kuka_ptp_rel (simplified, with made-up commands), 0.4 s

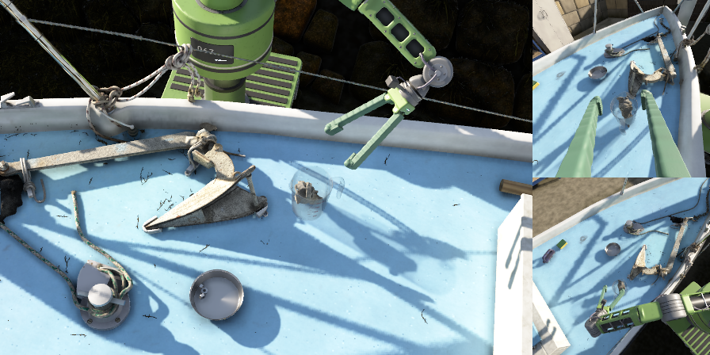R joints -62 64 47 -44 95 122, 579 474 294, 45 -62 -64, -81 -59 0, 100. Torso joints 112. Camera 1634 431 1747, -53 -8 -85, -22 97 5

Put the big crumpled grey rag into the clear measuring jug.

END
